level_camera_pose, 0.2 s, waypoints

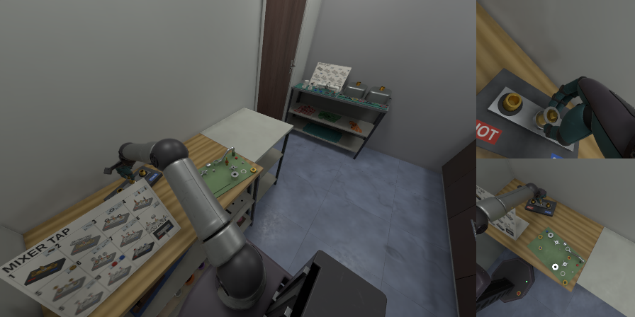R -572 661 564, -2 100 0, -91 -2 41, 27, tips 15 23 124, 23 65 125, 6 65 125, -10 43 56, -22 42 51. Base. Camera 756, 0 68 73, 100 0 0
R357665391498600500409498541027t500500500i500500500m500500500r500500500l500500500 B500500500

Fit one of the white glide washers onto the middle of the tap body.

R357666391498600500409498541012t500508498i500495499m500496499
